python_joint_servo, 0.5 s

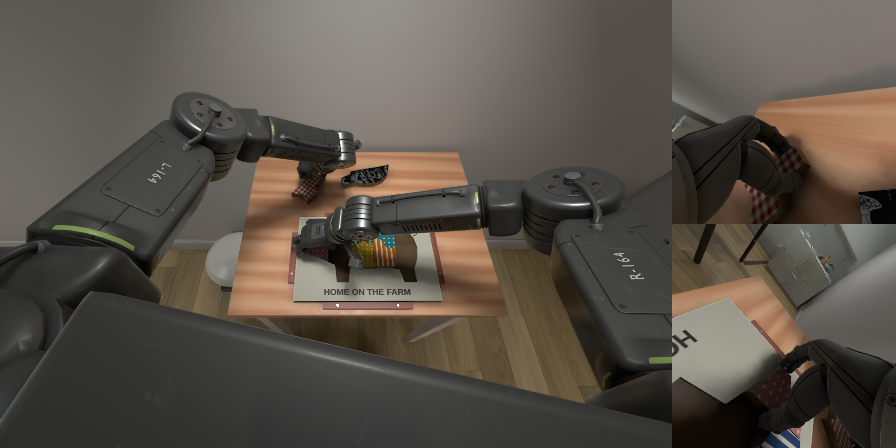R joints 74 10 -115 95 61 -27 -5, 384 119 29, 18 3 -98, -18 98 -1, 62, tips 12 2 104, 20 77 105, 6 76 105, -8 34 53, -18 34 47. L joints 79 13 -122 61 62 -75 129, 602 180 20, 0 0 -100, -42 -91 0, 25, tips 13 -20 104, 19 -57 105, 6 -58 105, -8 -33 52, -18 -33 48. Torso joints 757. Base. Head 12 60. Camera 120 14 631, 49 10 -87, 21 -98 0
right.servo_j([1.284, 0.181, -2.004, 1.650, 1.070, -0.474, -0.094])
right.gripper.move(0.062)
right.move_thumb(0.012, 0.002, 0.104)
right.move_index(0.020, 0.077, 0.105)
right.move_middle(0.006, 0.076, 0.105)
right.move_ring(-0.008, 0.034, 0.053)
right.move_little(-0.018, 0.034, 0.047)
left.servo_j([1.373, 0.234, -2.122, 1.065, 1.080, -1.304, 2.252])
left.gripper.move(0.025)
left.move_thumb(0.013, -0.020, 0.104)
left.move_index(0.019, -0.057, 0.105)
left.move_middle(0.006, -0.058, 0.105)
left.move_ring(-0.008, -0.033, 0.052)
left.move_little(-0.018, -0.033, 0.048)
torso.move(0.757)
base.move(0.000, 0.000, 0.000)
head.move(0.210, 1.046)

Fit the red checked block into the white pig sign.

right.servo_j([1.352, 0.295, -1.968, 1.771, 1.085, -0.525, -0.038])
right.move_thumb(0.013, 0.002, 0.104)
right.move_ring(-0.008, 0.034, 0.056)
right.move_little(-0.017, 0.033, 0.050)
left.servo_j([1.508, 0.370, -2.116, 1.310, 1.100, -1.274, 2.160])
left.gripper.move(0.010)
left.move_thumb(0.015, -0.042, 0.097)
left.move_index(0.019, -0.047, 0.103)
left.move_middle(0.005, -0.046, 0.101)
left.move_ring(-0.008, -0.034, 0.050)
left.move_little(-0.017, -0.033, 0.045)
